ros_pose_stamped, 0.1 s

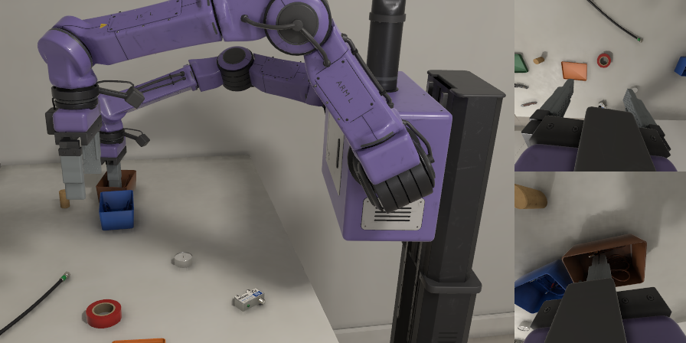R 647 -325 35, -1 0 -100, -6 -100 0, 1. L 566 219 282, 0 0 -100, 0 -100 0, 94. Base. Camera 309 1093 652, -2 -93 -38, -100 2 2
right_pose: {position: {x: 0.6466, y: -0.3245, z: 0.0352}, orientation: {x: 0.999, y: -0.031, z: -0.003, w: 0.002}}
right_gripper: {position: 0.0005}
left_pose: {position: {x: 0.5664, y: 0.2189, z: 0.2821}, orientation: {x: 1.000, y: 0.000, z: 0.000, w: 0.000}}
left_gripper: {position: 0.0940}
base: {forward: 0.0000, left: 0.0000, turn_left: 0.000}

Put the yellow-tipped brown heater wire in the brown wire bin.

right_pose: {position: {x: 0.6468, y: -0.3220, z: 0.0310}, orientation: {x: 0.999, y: -0.032, z: -0.002, w: 0.001}}
right_gripper: {position: 0.0000}
left_pose: {position: {x: 0.5661, y: 0.2183, z: 0.2823}, orientation: {x: 1.000, y: 0.000, z: 0.000, w: 0.000}}
base: {forward: 0.0000, left: 0.0001, turn_left: 0.000}
